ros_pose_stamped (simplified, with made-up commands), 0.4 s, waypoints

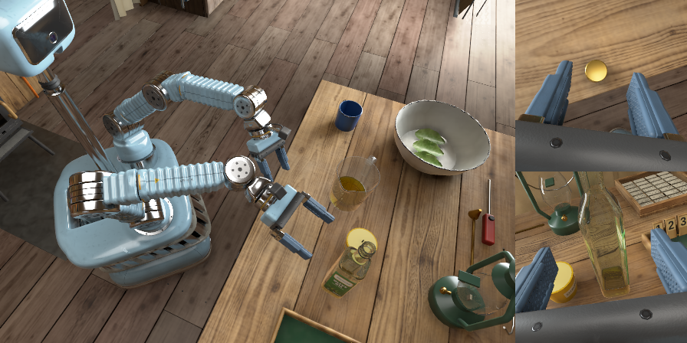R 449 -574 209, 53 -81 -26, -83 -55 0, 94. L 474 -318 92, 18 -56 -81, -95 -31 0, 56. Camera 209 -764 869, 23 50 -84, 93 -37 3
right_pose: {position: {x: 0.4488, y: -0.5736, z: 0.2088}, orientation: {x: 0.699, y: -0.376, z: 0.536, w: 0.288}}
right_gripper: {position: 0.0940}
left_pose: {position: {x: 0.4743, y: -0.3183, z: 0.0925}, orientation: {x: 0.770, y: -0.560, z: 0.248, w: 0.182}}
left_gripper: {position: 0.0560}

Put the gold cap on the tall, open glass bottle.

right_pose: {position: {x: 0.4787, y: -0.6207, z: 0.1861}, orientation: {x: 0.704, y: -0.365, z: 0.542, w: 0.279}}
left_pose: {position: {x: 0.4794, y: -0.3262, z: 0.0412}, orientation: {x: 0.770, y: -0.560, z: 0.248, w: 0.182}}
